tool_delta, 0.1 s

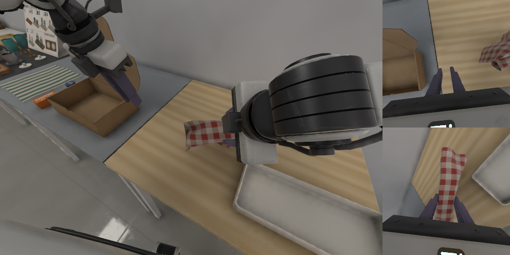R 95 284 256, -3 80 60, 5 60 -80, 48. L -171 253 350, 14 96 25, 87 0 -50, 26. Base. Camera 433, 0 73 68, 100 0 0

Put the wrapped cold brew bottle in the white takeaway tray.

R500481477504500500487 L500500500 B500500500
